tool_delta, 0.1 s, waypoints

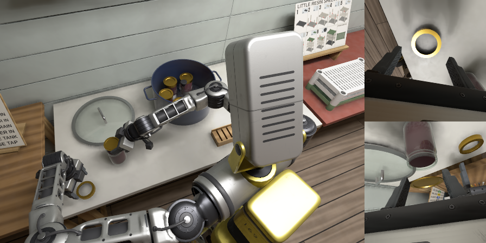R -263 788 448, -66 75 6, -8 1 -100, 64. L -395 849 297, 0 100 0, 8 0 100, 88. Base. Camera 931, 1 81 58, 100 -2 0

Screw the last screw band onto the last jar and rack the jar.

R500500500500500500496 L500502500500500500500 B500500499
